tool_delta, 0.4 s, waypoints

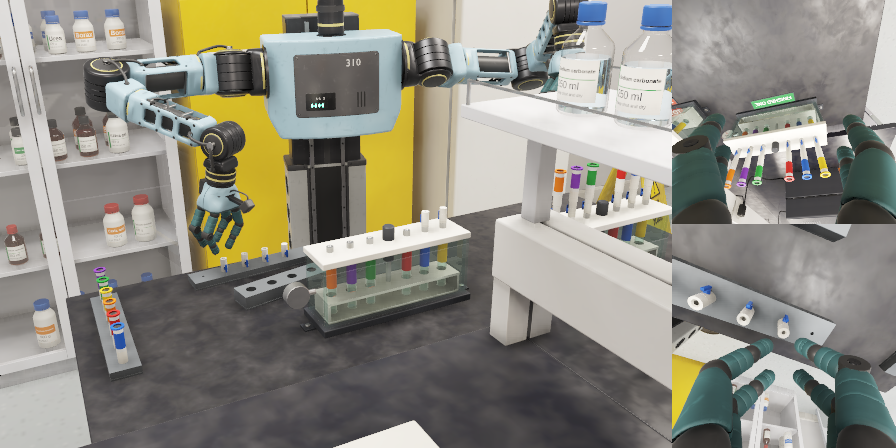R -261 538 1245, -16 98 7, -61 -5 -79, 20, tips 18 -18 131, 19 18 131, -19 17 131, -19 -17 131. L 490 322 1381, 5 97 -26, 98 0 18, 112, tips 19 66 131, 19 -66 131, -19 -66 131, -19 66 131. Base. Camera 615, -1 38 93, 100 3 0

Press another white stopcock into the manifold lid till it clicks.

R503499507500500500499t500500500i500500500m500500500r500501500 L500500500 B500500500
